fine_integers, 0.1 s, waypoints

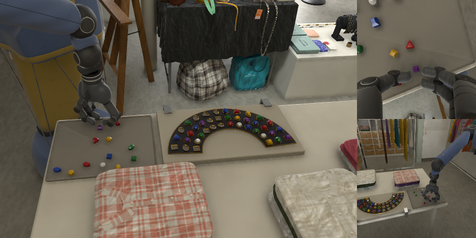R 608 -155 8, -1 0 -100, -91 -42 0, 20, tips 0 -22 159, 15 20 160, -15 20 160. Base. Camera 1339 -529 725, -52 54 -66, 70 71 3
60845,-15461,826,26432,-16937,-90,1972,0,-2199,15859,1517,2018,16013,-1517,2029,15969,0,0,0

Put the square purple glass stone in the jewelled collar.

60837,-15440,-548,26420,-16951,-87,1911,0,-2158,15899,1517,1968,15959,-1517,1987,15968,1,-6,-7
